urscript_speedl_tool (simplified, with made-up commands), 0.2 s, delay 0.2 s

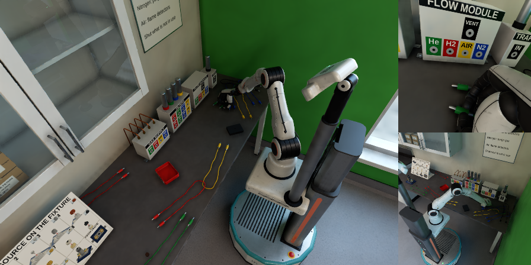R 93 1213 1367, -30 93 -21, -56 1 83, 0, tips 26 51 153, 27 80 154, 9 61 103, -14 57 91, -30 56 82. Base. Camera 2049, -5 73 68, 100 7 0

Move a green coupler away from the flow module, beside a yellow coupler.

speedl(in_tool([0.009, 0.004, -0.027, 0.00, 0.00, 0.00]), a=5)
rq_move(255)
set_thumb([0.000, 0.005, -0.003])
set_index([-0.003, -0.006, -0.001])
set_middle([0.000, -0.003, -0.008])
set_ring([0.000, 0.005, -0.010])
set_little([0.002, 0.002, -0.005])
set_base([0.000, 0.000, 0.00])
